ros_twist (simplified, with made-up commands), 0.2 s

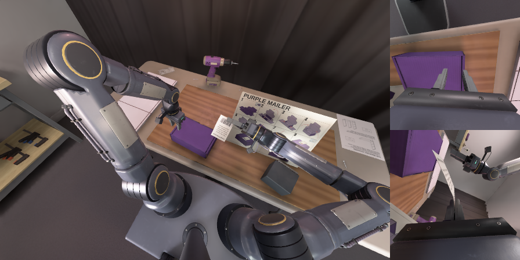R 457 25 228, 16 99 0, -49 8 87, 0. L 366 276 157, 0 -2 -100, 24 97 -2, 36. Base. Camera 36 27 761, 48 21 -85, 39 -92 0

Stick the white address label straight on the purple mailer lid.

right_twist: {linear: {x: -0.063, y: 0.271, z: -0.026}, angular: {x: 0.00, y: 0.00, z: 0.08}}
right_gripper: {position: 0.000}
left_twist: {linear: {x: -0.057, y: 0.031, z: 0.006}, angular: {x: 0.07, y: -0.04, z: 0.49}}
left_gripper: {position: 0.036}
cmd_vel: {linear: {x: 0.000, y: 0.000}, angular: {z: 0.00}}
